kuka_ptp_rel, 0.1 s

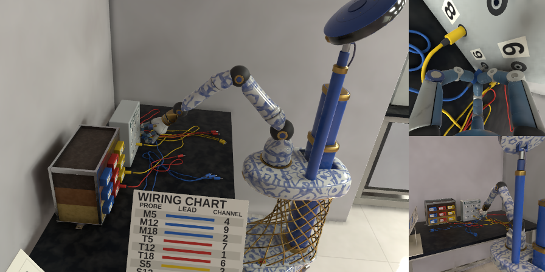R joints 16 37 1 97 0 1 58, 705 -172 46, 68 -18 -71, 14 -92 36, 9, tips 0 -15 132, 8 5 130, -10 9 132. Torso joints 469. Base. Camera 710 1411 990, -17 -85 -50, -99 15 7

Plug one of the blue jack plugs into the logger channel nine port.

PTP_REL {A1 -0.03, A2 0.02, A3 -0.02, A4 -0.42, A5 0.02, A6 0.41, A7 0.00}
GRIP(0.0)
